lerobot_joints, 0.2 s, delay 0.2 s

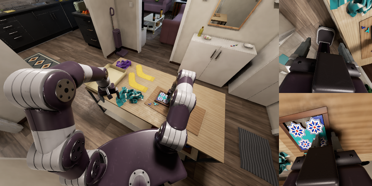R joints 39 61 18 72 1 28 9, 419 -480 56, 0 1 -100, -75 -66 0, 38. L joints -20 16 10 106 0 48 20, 410 62 333, 0 0 -100, 0 -100 0, 94. Torso joints 770. Base. Camera 14 -24 877, 57 -17 -81, -29 -96 0
{"right_j1.pos": 39.2, "right_j2.pos": 61.4, "right_j3.pos": 18.2, "right_j4.pos": 72.3, "right_j5.pos": 0.5, "right_j6.pos": 28.2, "right_j7.pos": 9.2, "right_grip.pos": 41, "left_j1.pos": -19.8, "left_j2.pos": 16.0, "left_j3.pos": 10.3, "left_j4.pos": 105.8, "left_j5.pos": 0.0, "left_j6.pos": 48.0, "left_j7.pos": 19.8, "left_grip.pos": 100, "t1.pos": 769.9, "forward.pos": 0.0, "left.pos": 0.0, "turn_left.pos": 0.0}

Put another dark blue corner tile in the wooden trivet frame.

{"right_j1.pos": 51.7, "right_j2.pos": 54.9, "right_j3.pos": 22.8, "right_j4.pos": 80.6, "right_j5.pos": 0.5, "right_j6.pos": 21.7, "right_j7.pos": 2.1, "right_grip.pos": 41, "left_j1.pos": -19.8, "left_j2.pos": 16.0, "left_j3.pos": 10.3, "left_j4.pos": 105.7, "left_j5.pos": 0.0, "left_j6.pos": 48.0, "left_j7.pos": 19.8, "left_grip.pos": 100, "t1.pos": 769.9, "forward.pos": 0.0, "left.pos": 0.0, "turn_left.pos": 0.0}
